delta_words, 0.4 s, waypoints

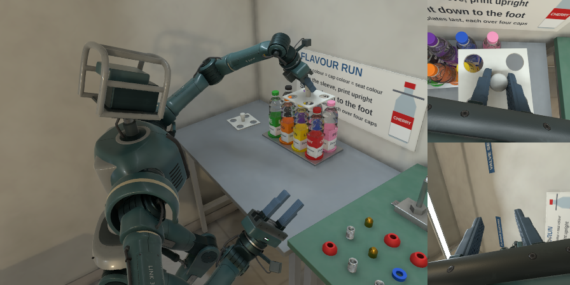R 120 532 549, 73 -63 26, 60 77 21, 50. L 288 461 1039, 54 82 17, 29 1 -96, 25. Base. Camera 788, -7 53 85, 99 13 0

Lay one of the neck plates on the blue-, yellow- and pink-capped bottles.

R right 0 L right 55 down 35 away 70 ccw 1 close 25 B500500500
